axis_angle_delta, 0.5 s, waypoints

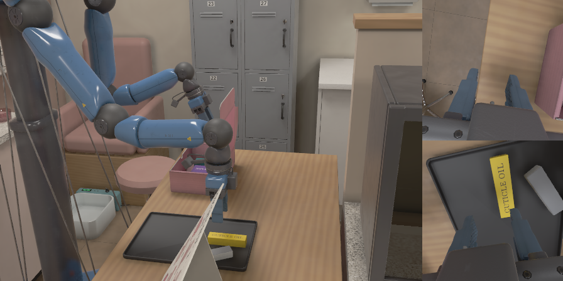R 616 -337 83, 0 0 -100, -1 -100 0, 47. L 455 252 103, 41 -1 -91, -2 -100 0, 40. Base. Camera 857 -1396 730, -22 90 -38, 97 22 -3

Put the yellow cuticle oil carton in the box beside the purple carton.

right position: 2.3 -2.0 -0.2; rotation: -0.49 -0.87 -0.01 0.5
left position: 0.0 0.0 0.0
base: 0.0 0.0 0.0
